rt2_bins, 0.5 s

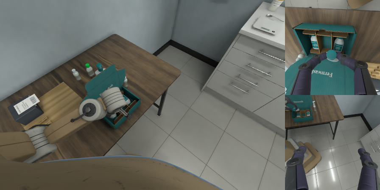R 271 -391 413, 52 44 -73, 69 -72 6, 126, tips 0 -74 146, 0 74 147. L 347 204 143, 30 24 -92, -88 43 -18, 17, tips 0 15 145, 0 -18 146. Base. Head 12 57. Camera 81 12 731, 53 11 -84, 20 -98 0

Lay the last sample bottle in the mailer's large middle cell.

0 128 128 128 128 128 128 0 128 128 128 128 128 128 156 117 117 168 144 125 251 128 128 128 128 128 128 128 128 128 128 128
